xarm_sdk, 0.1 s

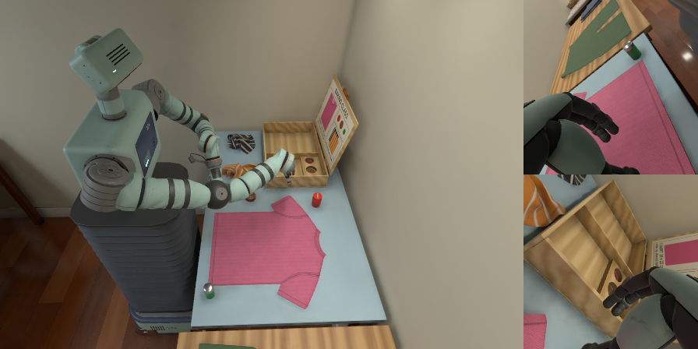R 580 122 153, 26 -5 -96, 19 98 0, 42, tips 13 12 104, 18 66 105, 4 67 105. L 281 32 153, 0 0 -100, -36 93 0, 40, tips 13 -13 105, 18 -65 105, 4 -66 105. Base. Camera 421 -772 1042, 3 72 -70, 100 -2 2
right.set_servo_cartesian([580.1, 121.8, 153.3, -179.9, 15.2, 169.0])
right.set_gripper_position(447)
right.move_thumb(12.9, 11.8, 104.3)
right.move_index(17.5, 66.5, 105.3)
right.move_middle(3.6, 67.2, 104.9)
left.set_servo_cartesian([280.9, 31.8, 153.3, -180.0, 0.0, -158.8])
left.set_gripper_position(422)
left.move_thumb(12.7, -13.1, 104.7)
left.move_index(17.5, -65.5, 105.3)
left.move_middle(3.7, -66.1, 105.3)
base.move(0.0, 0.0, 0.0)

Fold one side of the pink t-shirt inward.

right.set_servo_cartesian([580.0, 121.8, 152.4, -179.9, 15.2, 169.0])
right.set_gripper_position(449)
right.move_thumb(12.9, 11.7, 104.3)
right.move_index(17.6, 66.4, 105.3)
right.move_middle(3.6, 67.1, 105.0)
left.set_servo_cartesian([280.3, 31.5, 151.9, -179.9, 0.0, -158.8])
left.move_thumb(12.6, -13.3, 104.7)
left.move_index(17.5, -65.7, 105.3)
left.move_middle(3.7, -66.3, 105.4)
base.move(0.1, -0.1, 0.0)
